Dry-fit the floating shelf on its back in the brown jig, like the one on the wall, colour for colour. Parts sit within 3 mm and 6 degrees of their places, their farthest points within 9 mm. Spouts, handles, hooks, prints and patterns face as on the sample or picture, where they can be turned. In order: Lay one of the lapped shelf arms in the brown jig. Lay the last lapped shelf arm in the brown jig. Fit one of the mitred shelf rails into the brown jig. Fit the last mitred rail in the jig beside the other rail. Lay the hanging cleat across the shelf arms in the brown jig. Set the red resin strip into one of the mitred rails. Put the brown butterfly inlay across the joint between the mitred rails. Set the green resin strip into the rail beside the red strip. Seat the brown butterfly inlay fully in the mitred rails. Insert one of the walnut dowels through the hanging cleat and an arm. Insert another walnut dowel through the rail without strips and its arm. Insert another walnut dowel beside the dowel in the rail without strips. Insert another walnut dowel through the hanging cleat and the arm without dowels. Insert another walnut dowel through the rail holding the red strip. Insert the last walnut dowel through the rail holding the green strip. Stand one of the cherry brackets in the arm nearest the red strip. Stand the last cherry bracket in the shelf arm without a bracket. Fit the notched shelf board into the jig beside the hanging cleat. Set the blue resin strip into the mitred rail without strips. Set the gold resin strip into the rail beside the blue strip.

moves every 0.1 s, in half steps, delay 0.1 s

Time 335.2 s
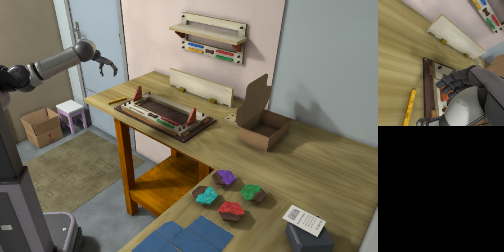C532 R387670667501600500598499520053t513506604i518572605m503572605r489573602e382612591

hold
hold
B499498500
B498493500
B496485500
B494477500
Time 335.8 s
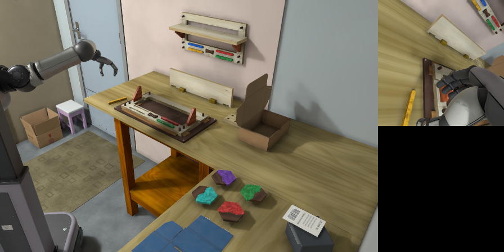C532 R388670667502600500598498520053t513506604i518572605m503572605r489573602e385612590

R507502500 B492469500
B490463499
B488456499
B487451500
B486446500
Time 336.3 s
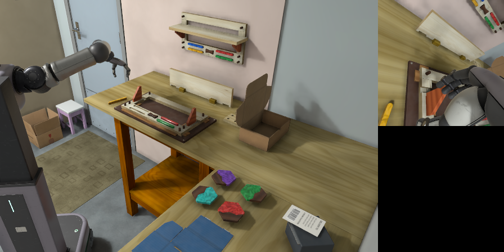C532 R411670664501600500598499520053t513506604i518572605m503572605r489573602e407612586

B485442500
B484438499
B483435499
B482432500
B482431500
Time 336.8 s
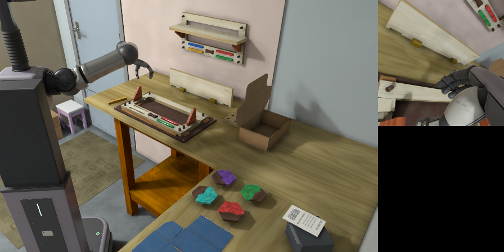C532 R442671659501600500598499520053t513506604i518572605m503572605r489573602e434612582

B482431499
B483432499
B483433500
B483436500
B484439500
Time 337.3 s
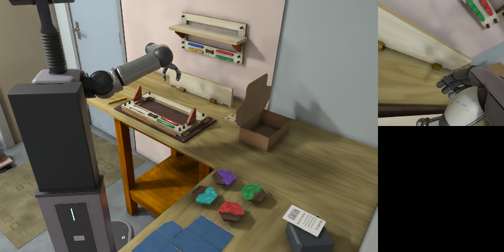C532 R481671652501600500598499519053t513506604i518572605m503572605r489573602e472612575

B485442499
B486447499
B488452500
B489458500
B491464500
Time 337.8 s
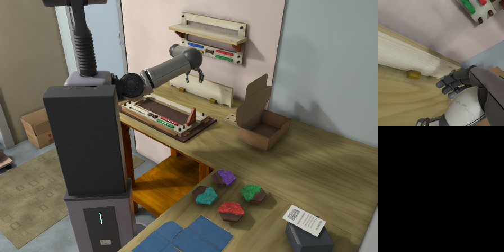C532 R513671647501600500598499519053t513506604i518572605m503572605r489573602e508612569

B493472500
B495479500
B496486500
hold
hold
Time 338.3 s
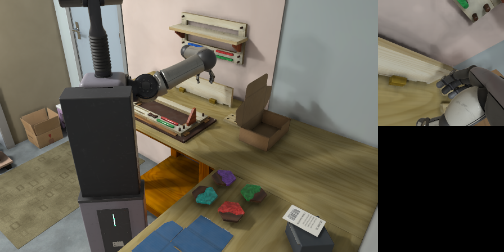C532 R524671645501600500598499519053t513506604i518572605m503572605r489573602e518612568

hold
hold
hold
hold
hold
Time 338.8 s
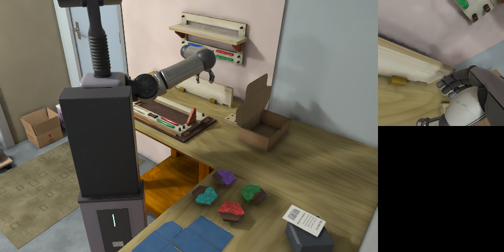C532 R523671645501600500598499519053t513506604i518572605m503572605r489573602e518612568

hold
R484500512502492499500
R474502529502482499500
R467502565502464499500
R469500598500448500500
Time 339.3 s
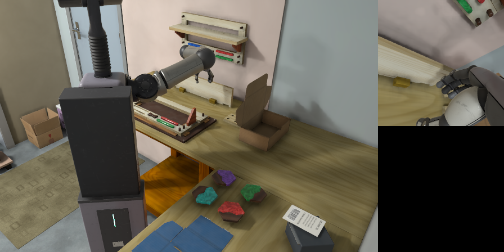C532 R521671649501600501596498527053t513506604i518572605m503572605r489573602e517611570

R475498628500434500500
R481498643498428501500
R489500643500430500500e443524579
R492504633501436502500
R495514599501450502500
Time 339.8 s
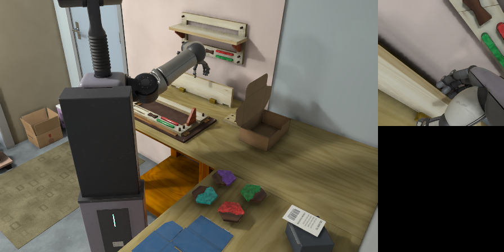C532 R517672675500600499575500566053t513506604i518572605m503572605r489573602e506612585

R497522566503466500500
R499520533
R500512514502492499500
hold
R498498501
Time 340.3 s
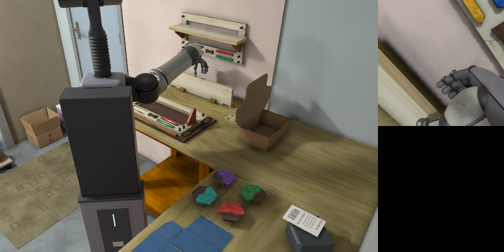C532 R518675684500600500564500577053t513506604i518572605m503572605r489573602e501617591

hold
hold
R498504497t500505500i499496500m500496500r500495500
R498512497t500506500m500495500
R498522497i500496500m500495500r500495500
R498526497t499505500i500495500m500495500r500495500
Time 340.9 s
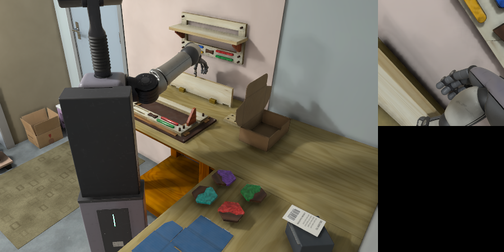C532 R517676684500600500564500577046t513510604i517569605m503568605r489569602e501617591

R498530497t499504500i500495500m500495500r500495500
R498534497t500504500i500495500m500495500r500495500
R499542498t500504500i500494500m500495500r500495500
R499552498t500504500i500494500m500495500r500495500
R499556498t500504500i500494500m500495500r500495500
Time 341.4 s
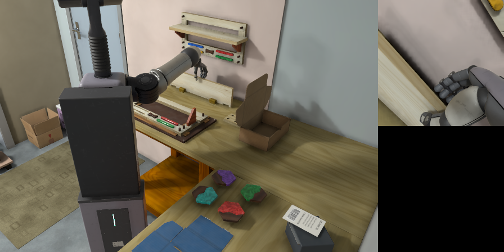C532 R517684684500600500564500577032t513516604i518561606m503561605r489562602e501620593

R499554498t500504500i500494500m500495500r500495500
R499542498t500504500i500494500m500495500r500495500
R498532497t500504500i500494500m500495500r500495500
Rt500504500i500494500m500495500r500495500
Rt500504500m500495500r500495500
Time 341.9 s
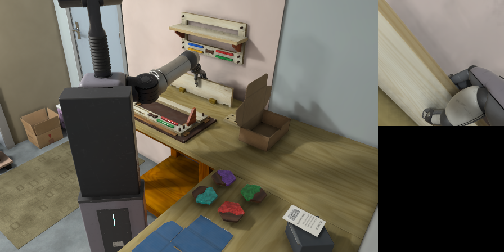C532 R517692684500600500564500577020t513521604i518553606m504554605r489555602e500624594

Rt500504500i500500499m500495500r500495500
Rt500499500m500497500r500495500
Rt500508498i500494498m500498499r500497500
Rt501516495i500489497m500497498
R499500498t502523492i499486496m500496497r501497499
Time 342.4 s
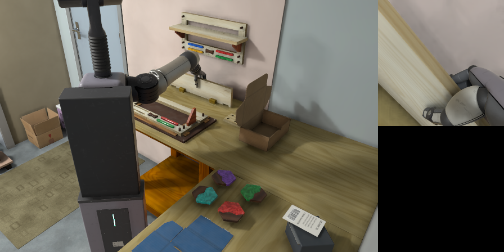C532 R517694684500600500564500577015t513522605i518550605m503550606r489549603e499624594

Ri499488496
Rm500495498r501496498
hold
R499496498i499487495
R499480498r500497499
R498460497
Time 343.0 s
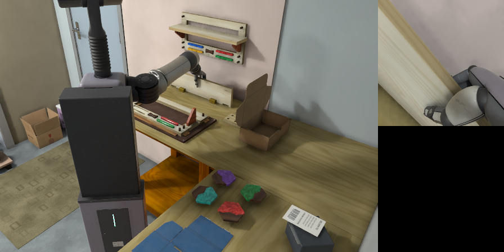C532 R517693684500600500564500577012t513524604i517549605m503550605r490549602e500624594

R496430498e512474486
R490408490501500502500
R471410462496500505500
R446428431491500509500
R424456404485500510500
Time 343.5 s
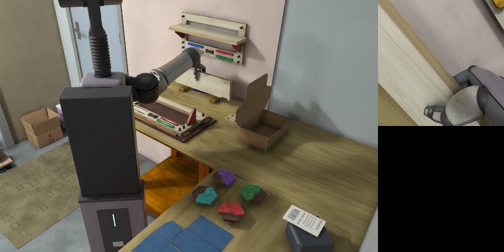C532 R514680680498600498564503577012t513524604i517549606m503549605r490549602e504616589

R410476387484500512500e551468434
R403488380482500513500
R400494377483500514500
R399496375483500514500
R399502375482500516500
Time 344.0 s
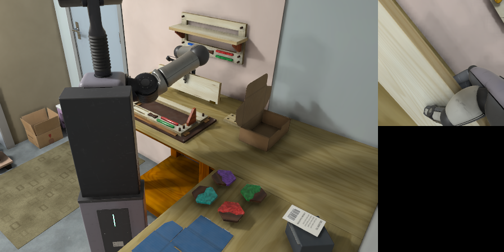C532 R498678660490599489563515576012t513525604i517549606m503549605r490549602e512611578

R403510377482500513500
R410520387482500513500
R430530412487500509500e514516482
R453534440490500507500
R474528467
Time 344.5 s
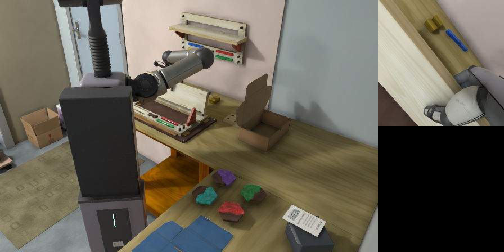C532 R480681638482596479562527574012t513525604i517549606m503549605r490549602e517612571

hold
Rt500520493i500485494
hold
hold
hold
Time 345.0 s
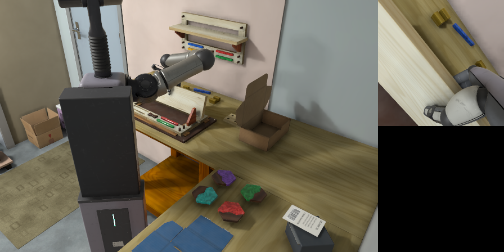C532 R478684636481595477561530573012t513525604i518549606m503549605r490549602e517613571

hold
hold
hold
R498494497
hold
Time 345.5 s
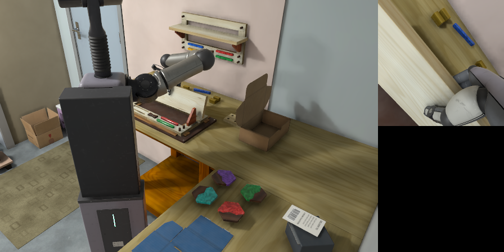C532 R478684636481595477561530573012t513525604i518549606m503550605r489549602e517613571

hold
hold
R499500498503498500500
R499504498506496501500
R499506498508494501500
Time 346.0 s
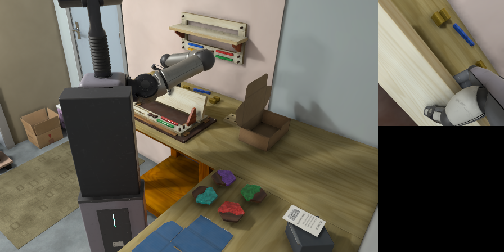C532 R478685635481596478561529574012t513525604i518549606m503550605r489549602e517614570

R497508500510494500500
R497512500
R497516500
R496512501
R492508503
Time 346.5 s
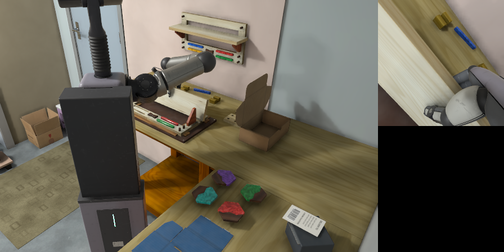C532 R478688636481597482559526577012t513525604i518549606m503549605r489549602e518615570

R491504504
R488506504
R493508500502500499500
R499510491503500498500
R495502486507500495500
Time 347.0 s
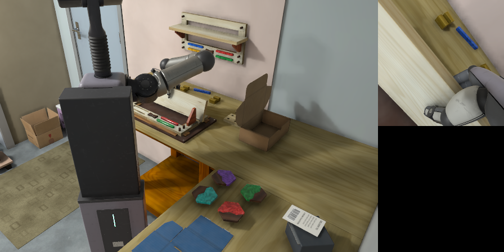C532 R477690636482597482559525577012t513525604i518549606m503550605r489549602e518615571

R486498480508500494500
R482498478
R482500478
R484500482m501496498
R488500484
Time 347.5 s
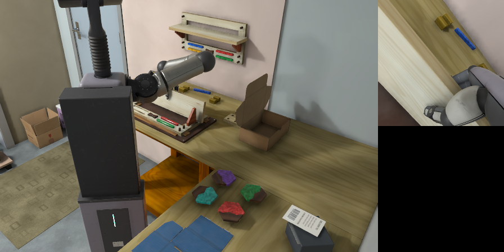C532 R475690633484598486559521578012t513524604i518549606m503549605r490549602e518615570

R492500489500500497500
R494500492504500495500
R497500495514500488500
R495500493525500480500
R491500487532500472500
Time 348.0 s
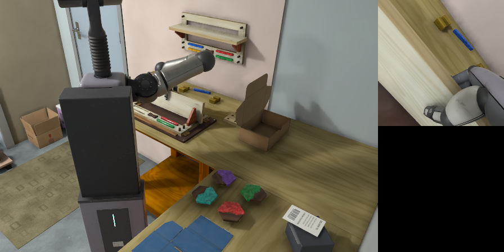C532 R474690632490599492560513579012t513524604i518549606m504549605r490549602e518615570

R486502483535500470500t500520493i499485493m500497499
R486504483531500475500
R488506486523500481500
R493506493513500491500
R495508496503500498500
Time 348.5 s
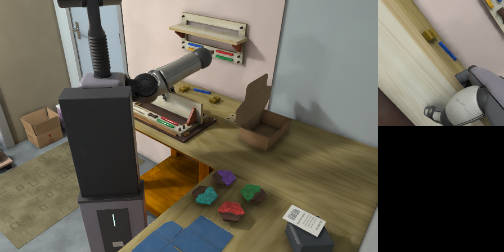C532 R473690630505599510561488579012t513525604i518549605m504550605r489549602e514613575

R498508497498500501500
hold
Rt500518494i499483493r500496498
hold
hold
R499502498
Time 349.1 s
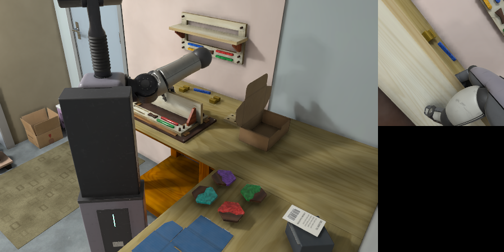C532 R472690630505599510561489579012t513525604i519550606m504550605r489550602e514613575

R500498497
R504498495497500502500
R505498494493500505500
R502500496492500506500
R497500500
R492500503493500505500
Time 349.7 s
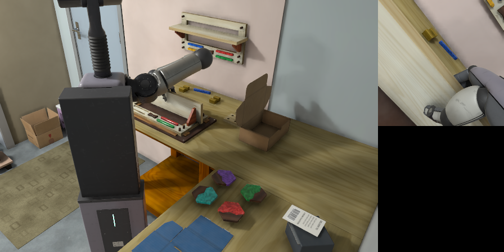C532 R473690630502600507561493579012t514525604i519549606m504550605r489549602e516613573

R489498505493500505500
R494498502490500507500
R497498500486498512500
R500498497483498514500
R499498498482498516500
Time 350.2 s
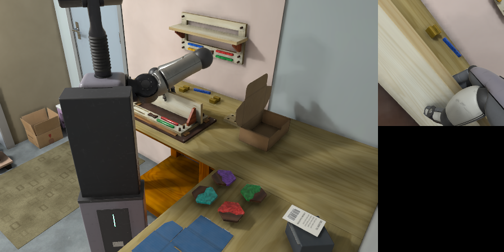C532 R473690630498600501561501579012t513524604i519549605m504550605r489549602e516613572

R498498497485500513500r501498499
R498500497
R497502495500500500500
R497504495508498494500
R495508496512498489500
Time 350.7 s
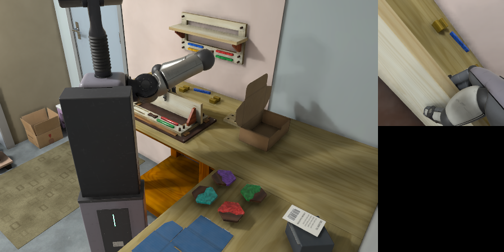C532 R473690630492600494561509579012t513524604i519549605m504549605r490549601e517614571

R495510496512500489500r500499500
hold
hold
hold
R499510498500498500500
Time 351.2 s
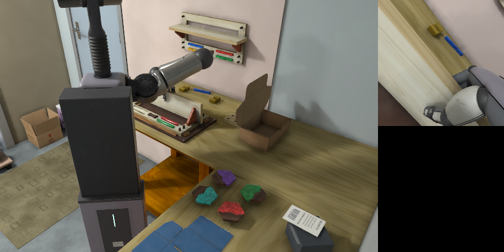C532 R473690630498600501561501579012t513524604i519549605m504549605r490549602e516613573

hold
hold
hold
R501500502487500509500e507512493
R505490507476500517500
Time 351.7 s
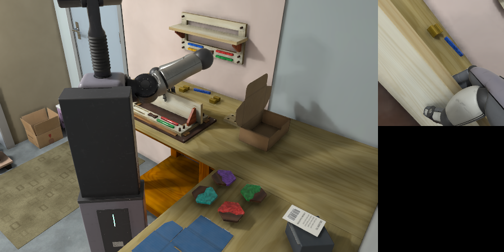C532 R473690630497600500561502579012t513524604i519549605m504549605r490549602e516613572

R509490513467500526500
R512490516465498530500t501520493m500498500
R512492516470498526500
R509494513476500522500
R504498509
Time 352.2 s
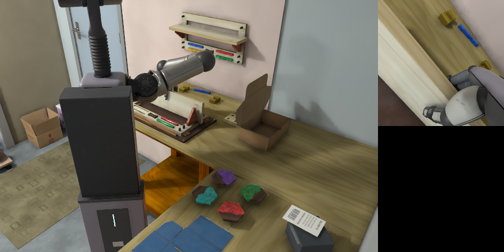C532 R474689632481596480559527576013t513523605i519548605m504549605r490548602e518615570

R501502504496500505500
R497502500510498493500
R497500495522500482500
R495496493530500476500
R494496495531500475500
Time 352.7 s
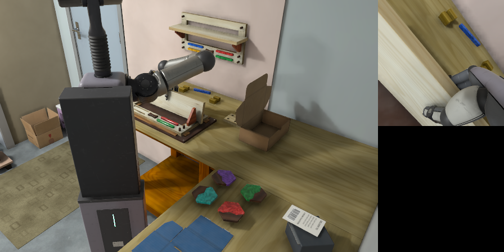C532 R475690633485598485560521577012t513523604i519548605m504549605r490549602e518614571

R495498496527498479500
R494502495522498482500
R491504491518500484500
R487504489520500486500
R485504486516500488500
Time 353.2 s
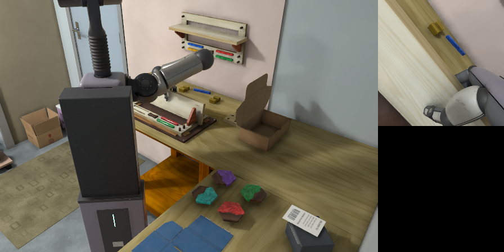C532 R474691632498600501561501579012t513525604i519549606m504550606r490550602e516613573

R485504486513498491500
R490502490507500495500
R491504491498500501500
hold
hold
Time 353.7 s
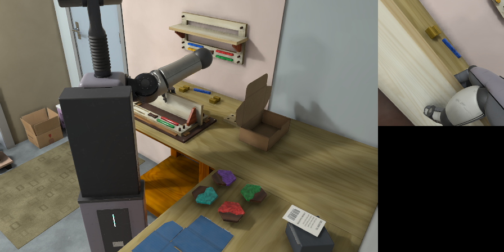C532 R473692630501600505561495579012t513525604i519549606m504550606r490550602e515613574

hold
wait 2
R497504495t501522492i497480490m500495497
R497510495498500501500t502528488i497477488m500493497r500497499
R495512496497500502500t502529487i497476487
R494514495
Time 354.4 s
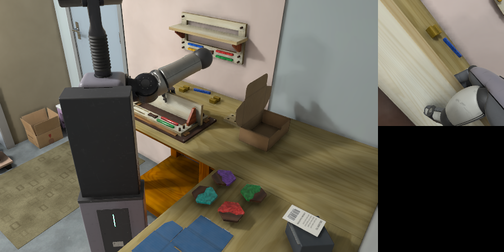C532 R473692630500600505561496579011t513525604i518549606m503550605r489549602e515613574

R497514495r501496499
Rm501493497
R497508495t503528488
R498504497
R498502497
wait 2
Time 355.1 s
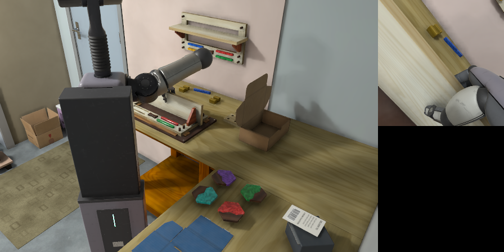C532 R473692630499600504561497579011t513525604i518549605m504550605r490549602e515613574

hold
R497508495t502522492i499481491m500495498r500497499
Rt501508498i499493498m500498499r500499500
Rt500499500i500501500m500501500r500501500
R498504497t500498500i501502500m500502500r500502500
R498490497t500497500i501503500m500503500r500503500
R498472497t500496500i501503500m500504500r500504500
R498448497t500492500i500510499m500509499r500510500
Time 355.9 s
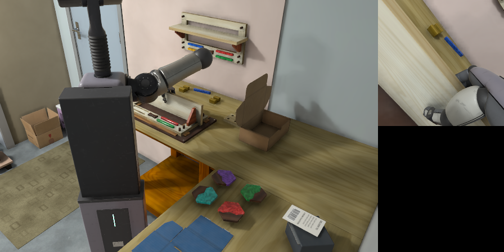C532 R473691630499600503561498579019t513522604i518553606m504553606r490553602e515613574

R499430498t500495500i500508499r500508500
R499418498m499505500e515488465
R497416500e514492468
R497424500
R499438498t500501500
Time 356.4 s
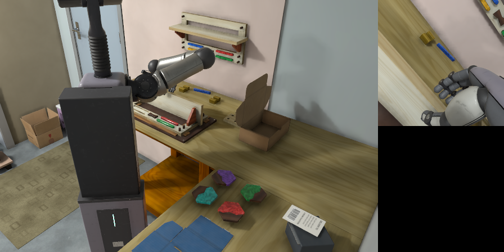C532 R473676630499600503561498579031t513517604i518561605m504561605r490561602e518611568

R499460498
hold
R497492500
hold
hold
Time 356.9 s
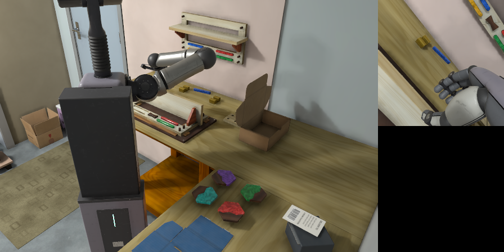C532 R473672630499600503561498579030t513518604i518561605m503561605r490561602e518610566

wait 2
Rt500499501i500501501
Rt500493502i500508502m500505501r500496498
Rt500483502i501515502m501514502r501481488
Rt500476499i502522499m501523500r502473470
Rt500479497i502520497m502523499r502478462
Rm501516498r501492467
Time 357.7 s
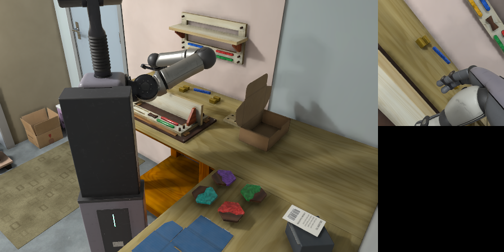C532 R473672630499600503561498579067t513499606i519580606m504578607r491537582e518610566

Rr501499484
Rr500499494
Rr500500497
Rt500499500
Rt500503501i500498501m500498500
R510498500t500515501i500486501m500490500
